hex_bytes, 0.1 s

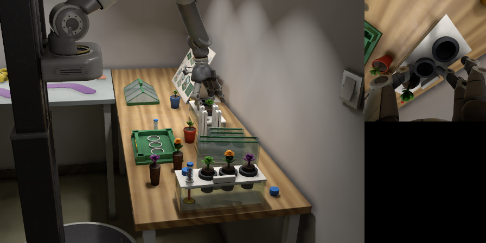R 113 615 1720, 12 99 -8, 62 -1 78, 52, tips 0 -39 176, 30 94 176, 0 36 178, -30 96 176. Base. Camera 734, 1 38 93, 100 -2 0

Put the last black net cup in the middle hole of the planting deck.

800800800800800800A418007DD80180080080080082B802800800800800800800
